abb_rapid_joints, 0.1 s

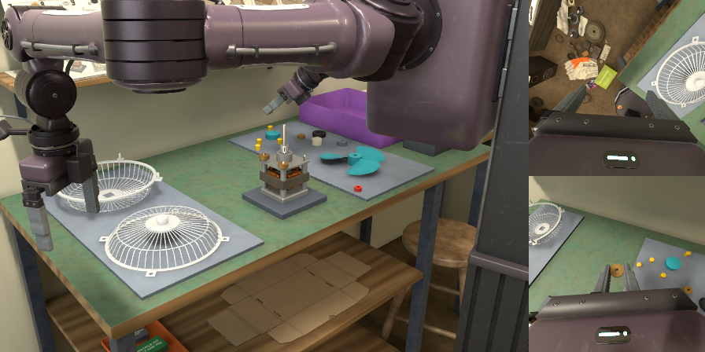R joints 95 71 -121 108 -17 -20 -81, 594 -287 166, 72 18 -67, 25 -97 0, 22. L joints 113 76 -117 93 -84 5 125, 443 461 197, 0 0 -100, 33 -94 0, 110. Torso joints 779. Base. Camera -218 866 589, 54 -74 -41, -81 -58 -1
T_ROB_R: MoveAbsJ [95.0,71.5,-120.8,108.3,-16.7,-19.7,-80.8], vmax, fine, tool0;
T_ROB_R: g_MoveTo 22.2;
T_ROB_L: MoveAbsJ [112.6,75.8,-117.0,92.9,-84.4,5.1,125.1], vmax, fine, tool0;
T_ROB_L: g_MoveTo 110.0;
Set_torso [779.4];
Set_base [0.0,0.0,0.0];

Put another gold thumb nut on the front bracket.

T_ROB_R: MoveAbsJ [96.4,78.2,-120.4,116.6,-18.7,-16.4,-87.5], vmax, fine, tool0;
T_ROB_R: g_MoveTo 0.0;
T_ROB_L: MoveAbsJ [112.6,75.8,-117.1,92.9,-84.3,5.2,125.1], vmax, fine, tool0;
